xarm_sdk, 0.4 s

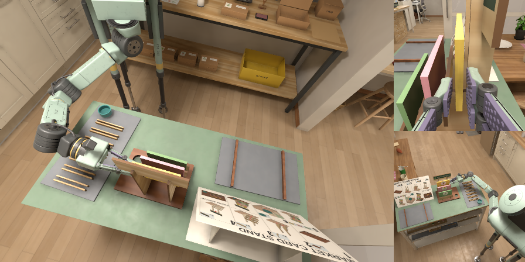R 856 24 182, 39 88 -28, 91 -40 0, 17. Base. Camera 1077 134 762, -49 17 -85, 16 98 10
arm.set_servo_cartesian([856.2, 24.2, 181.6, -180.0, -73.6, 66.1])
arm.set_gripper_position(117)
base.move(0.0, 0.0, 0.0)

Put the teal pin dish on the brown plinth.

arm.set_servo_cartesian([808.7, -13.6, 176.0, -179.6, -69.3, 65.7])
base.move(-0.1, 0.1, 0.0)
